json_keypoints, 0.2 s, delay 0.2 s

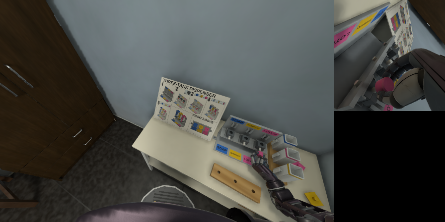R 374 -446 107, 94 -33 3, 33 95 1, 19, tips 13 23 104, 19 55 105, 5 55 105, -9 36 47, -18 35 43. Base. Head 7 52. Camera 124 5 730, 61 7 -79, 12 -99 0
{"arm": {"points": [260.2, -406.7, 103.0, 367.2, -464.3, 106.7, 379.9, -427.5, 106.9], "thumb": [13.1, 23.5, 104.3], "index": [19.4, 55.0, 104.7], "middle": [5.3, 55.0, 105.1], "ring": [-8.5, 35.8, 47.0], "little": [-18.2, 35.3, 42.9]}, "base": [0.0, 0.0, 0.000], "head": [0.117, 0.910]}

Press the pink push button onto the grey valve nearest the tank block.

{"arm": {"points": [270.4, -409.5, 101.6, 379.7, -460.2, 106.7, 387.6, -437.4, 106.8], "thumb": [14.1, 38.5, 100.2], "index": [18.3, 47.8, 102.7], "middle": [5.0, 47.1, 102.2], "ring": [-9.0, 35.2, 47.4], "little": [-17.9, 35.4, 43.0]}}
